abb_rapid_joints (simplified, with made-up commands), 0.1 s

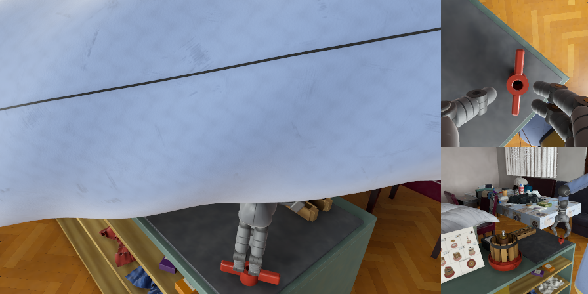R joints 118 49 -128 124 -66 6 -57, 619 -295 83, 0 1 -100, -79 -61 0, 53, tips 0 -39 176, 15 37 178, -15 37 178. Torso joints 602. Base. Camera 229 -636 600, 57 68 -47, 78 -62 6
MoveAbsJ [117.7,49.0,-128.1,124.4,-66.5,5.8,-56.8], v10, fine, tool0;
g_MoveTo 53.3;
Set_thumb [0.0,-38.7,176.4];
Set_index [15.2,36.9,178.1];
Set_middle [-15.2,37.2,178.1];
Set_torso [602.1];
Set_base [0.0,0.0,0.0];

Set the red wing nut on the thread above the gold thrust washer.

MoveAbsJ [115.9,49.9,-126.9,124.2,-67.5,4.3,-57.0], v100, fine, tool0;
g_MoveTo 54.2;
Set_thumb [0.0,-39.1,176.5];
Set_index [15.2,37.8,178.1];
Set_middle [-15.2,37.7,178.1];
Set_torso [603.0];
